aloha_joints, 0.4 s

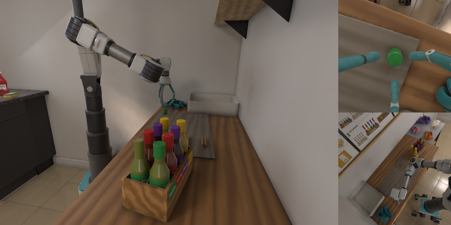R joints 62 18 -83 108 63 -96 27, 469 60 83, 0 0 -100, 50 87 0, 56, tips 0 -35 200, 30 17 199, -30 17 199. Torso joints 487. Base. Camera 301 -1200 427, 15 94 -30, 99 -15 1
[1.079, 0.311, -1.452, 1.890, 1.106, -1.673, 0.475, 0.32, 0.000, -0.035, 0.200, 0.030, 0.017, 0.199, -0.030, 0.017, 0.199, 0.487, 0.000, 0.000, 0.000]

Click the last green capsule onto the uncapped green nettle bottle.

[1.058, 0.308, -1.471, 1.863, 1.079, -1.645, 0.460, 0.27, 0.000, -0.029, 0.200, 0.026, 0.015, 0.199, -0.026, 0.015, 0.199, 0.487, 0.000, 0.000, 0.000]
